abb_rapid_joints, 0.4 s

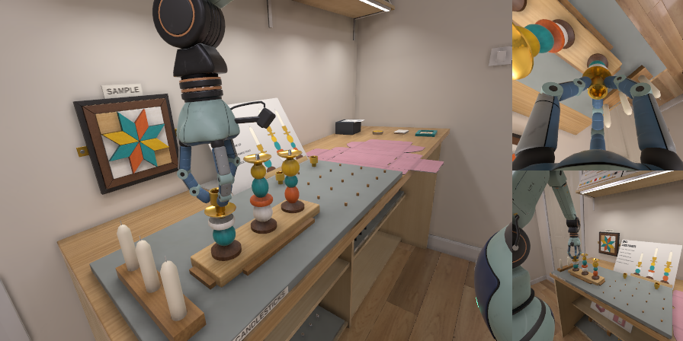R joints -26 23 110 -4 41 -72, 406 199 952, 0 0 -100, -19 98 0, 23, tips 0 -19 147, 17 10 147, -16 10 146. Torso joints 287. Base. Camera 87 421 1109, 68 -67 -31, -72 -69 -9
MoveAbsJ [-25.5,23.1,109.5,-4.5,41.1,-72.1], vmax, fine, tool0;
g_MoveTo 22.6;
Set_thumb [0.0,-19.5,146.5];
Set_index [17.2,9.8,146.7];
Set_middle [-16.1,9.5,146.2];
Set_torso [286.6];
Set_base [0.0,0.0,0.0];

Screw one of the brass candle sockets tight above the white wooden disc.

MoveAbsJ [-25.6,23.4,109.3,-4.3,41.5,-22.1], vmax, fine, tool0;
g_MoveTo 7.6;
Set_thumb [0.0,-1.4,137.5];
Set_index [-7.0,-3.2,131.6];
Set_middle [5.9,-3.6,132.2];
Set_base [0.0,-0.1,0.0];
